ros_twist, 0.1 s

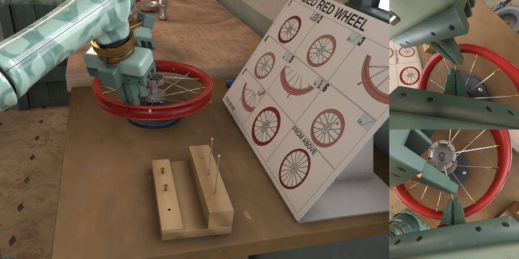R 537 132 76, 4 34 -94, 99 -11 0, 3. L 541 168 80, 46 -50 -73, -76 22 -62, 0. Base. Camera 806 -489 406, -19 84 -50, 97 24 3

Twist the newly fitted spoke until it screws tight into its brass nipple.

right_twist: {linear: {x: 0.000, y: 0.000, z: 0.000}, angular: {x: 0.00, y: 0.00, z: 0.00}}
right_gripper: {position: 0.000}
left_twist: {linear: {x: -0.004, y: -0.003, z: -0.004}, angular: {x: 0.04, y: -0.05, z: 0.02}}
left_gripper: {position: 0.010}
cmd_vel: {linear: {x: 0.000, y: 0.000}, angular: {z: 0.00}}
